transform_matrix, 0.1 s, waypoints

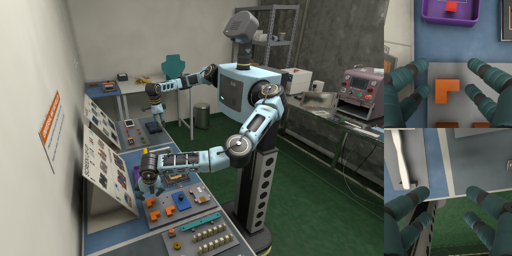R 395 -310 145, -9 2 -100, -15 -99 0, 42, tips 19 -29 131, 19 29 131, -19 29 131, -19 -29 131. L 579 140 61, -1 -42 -91, -100 1 0, 45, tips 19 31 131, 19 -30 131, -19 -30 131, -19 30 131. Base. Camera 685 845 708, -36 -82 -45, -92 40 -1
right matrix: 0.984 -0.150 -0.095 0.395 -0.149 -0.989 0.015 -0.310 -0.096 -0.001 -0.995 0.145; gripper: 0.042; thumb: 0.019 -0.029 0.131; index: 0.019 0.029 0.131; middle: -0.019 0.029 0.131; ring: -0.019 -0.029 0.131
left matrix: -0.013 -1.000 -0.006 0.579 -0.906 0.014 -0.423 0.140 0.423 0.000 -0.906 0.061; gripper: 0.045; thumb: 0.019 0.031 0.131; index: 0.019 -0.030 0.131; middle: -0.019 -0.030 0.131; ring: -0.019 0.030 0.131
base: 0.000 0.000 0.000

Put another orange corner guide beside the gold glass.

right matrix: 0.985 -0.142 -0.093 0.395 -0.142 -0.990 0.009 -0.310 -0.093 0.004 -0.996 0.145; thumb: 0.019 -0.030 0.131; middle: -0.019 0.030 0.131; ring: -0.019 -0.031 0.131
left matrix: -0.013 -1.000 -0.006 0.579 -0.906 0.014 -0.423 0.141 0.423 0.000 -0.906 0.045; index: 0.019 -0.031 0.131; middle: -0.019 -0.031 0.131; ring: -0.019 0.031 0.131
